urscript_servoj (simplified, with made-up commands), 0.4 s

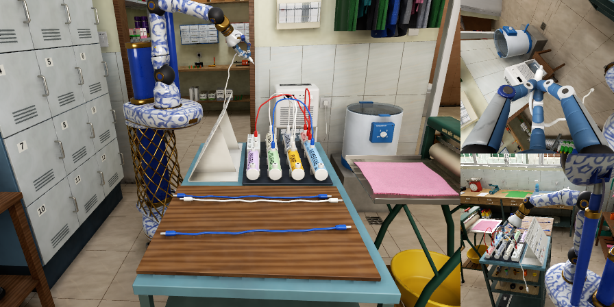R joints -27 -6 -5 113 41 52 139, 408 278 1214, 19 64 -75, -67 -47 -58, 0, tips 0 -8 148, 5 3 146, -8 7 148. Torso joints 564. Base. Camera 1519 -989 1345, -66 66 -37, 72 69 -4
servoj([-0.4633, -0.1013, -0.0802, 1.9695, 0.7091, 0.9044, 2.4241])
rq_move(255)
set_thumb([0.000, -0.008, 0.148])
set_index([0.005, 0.003, 0.146])
set_middle([-0.008, 0.007, 0.148])
set_torso([0.564])
set_base([0.000, 0.000, 0.0000])

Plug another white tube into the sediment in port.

servoj([-0.4638, -0.1017, -0.0792, 1.9694, 0.7080, 0.9044, 2.4265])
set_thumb([0.000, 0.000, 0.144])
set_index([-0.002, -0.001, 0.142])
set_middle([0.001, -0.001, 0.142])
set_base([-0.001, 0.002, -0.0065])
